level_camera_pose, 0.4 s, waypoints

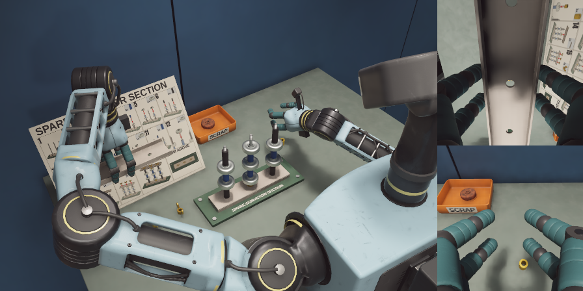R 154 800 1001, -46 44 77, 86 0 52, 30, tips 19 -23 131, 19 23 131, -19 23 131, -19 -23 131. L -252 665 664, 0 100 0, -53 0 85, 50, tips 18 33 131, 19 -33 131, -19 -33 131, -19 33 131. Base. Camera 941, -2 68 74, 100 4 0
R539700500454544577586500552030t500500500i500500500m500500500r500500500 L437666416500600500447500585050t500500500i500500500m500500500r500500500 B500500500

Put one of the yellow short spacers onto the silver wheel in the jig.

R543718505454544577586500552030 L437666416500600500447500585035t500481496i501531490m501531490r501470491
